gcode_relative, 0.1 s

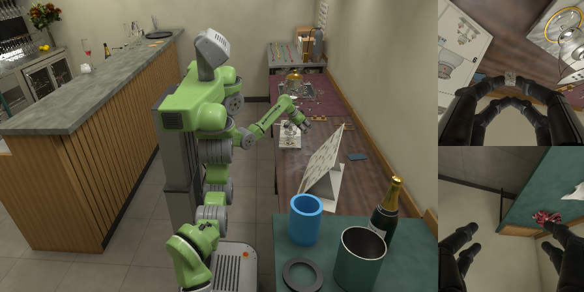R 157 -816 371, 26 -65 -71, 93 38 0, 99, tips 19 -58 147, 18 58 147, -18 58 147, -18 -58 147. L 494 509 181, 55 27 -79, -44 90 0, 11, tips 18 12 147, 18 -15 146, -18 -6 146, -18 6 146. Base. Camera 234 -1011 1022, -15 83 -53, 99 13 -7

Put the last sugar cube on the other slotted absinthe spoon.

T1 G91 G1 X0.2 Y0.7 Z0.5 A0.0 B0.0 C0.0 S99.8
T2 G91 G1 X-6.8 Y3.7 Z1.1 A0.1 B0.1 C3.5 S0.0
